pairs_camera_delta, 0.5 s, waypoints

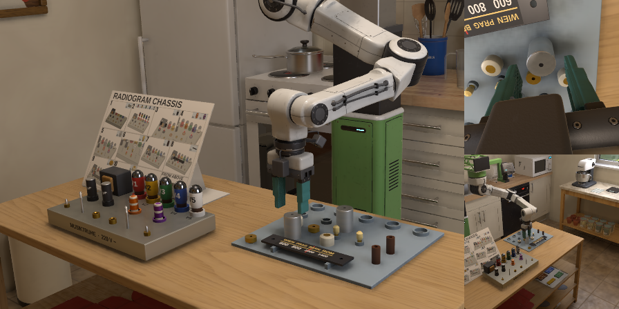R 133 112 1487, 5 96 27, -74 -15 66, 54. Base. Camera 608, -5 -96 -27

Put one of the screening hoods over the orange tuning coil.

position x=+2 y=+22 z=+6 rotation rx=-0.1 ry=+0.0 rz=-0.1 | base forward=+0 left=+0 turn_left=+0.0
